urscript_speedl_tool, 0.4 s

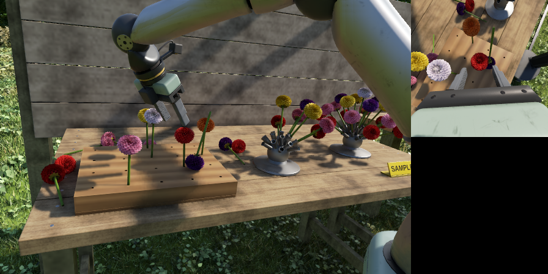R -65 169 668, 39 84 38, 76 -5 -65, 59. Base. Camera 349, 2 30 95, 100 -8 0

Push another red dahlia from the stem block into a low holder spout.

speedl(in_tool([0.003, 0.000, 0.116, 0.01, -0.01, 0.01]), a=5)
rq_move(127)
set_base([0.000, 0.000, 0.000])
